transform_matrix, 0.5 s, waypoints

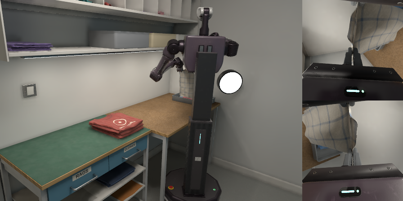R 587 -21 1187, 81 -31 -50, 47 -18 87, 3. L 628 86 1187, 81 -30 -50, -46 18 -87, 4. Base. Camera -1729 349 1517, 96 2 -28, 3 -100 3
right matrix: 0.353 0.468 0.810 0.587 0.936 -0.178 -0.305 -0.021 0.001 0.865 -0.501 1.187; gripper: 0.003
left matrix: -0.351 -0.463 0.814 0.628 -0.936 0.181 -0.301 0.086 -0.008 -0.868 -0.497 1.187; gripper: 0.004
base: 0.000 0.000 0.000

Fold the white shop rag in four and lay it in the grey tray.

right matrix: 0.368 0.468 0.804 0.589 0.930 -0.187 -0.317 -0.023 0.002 0.864 -0.504 1.186; gripper: 0.001
left matrix: -0.351 -0.468 0.811 0.629 -0.936 0.183 -0.300 0.085 -0.008 -0.864 -0.503 1.187; gripper: 0.003
